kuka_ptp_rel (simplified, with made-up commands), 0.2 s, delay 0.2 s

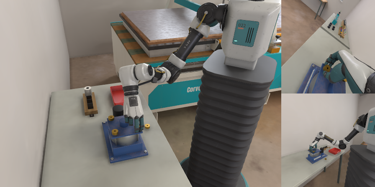R joints 21 23 99 45 -89 -33, 508 -283 141, -1 -1 -100, 74 67 -1, 16, tips 16 31 124, 24 62 125, 5 62 125, -10 42 57, -22 41 52. Torso joints 457. Base. Camera 1114 103 754, -72 -44 -53, -52 86 -1

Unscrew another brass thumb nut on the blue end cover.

PTP_REL {A1 0.67, A2 -0.07, A3 -0.92, A4 0.44, A5 -1.09, A6 -2.29}
GRIP(11.9)
SET_thumb({thumb_x -1.2, thumb_y -27.2, thumb_z 10.0})
SET_index({index_x 3.0, index_y 15.0, index_z 5.0})
SET_middle({middle_x 0.1, middle_y 12.0, middle_z 5.0})
SET_ring({ring_x 1.0, ring_y 0.1, ring_z 0.8})
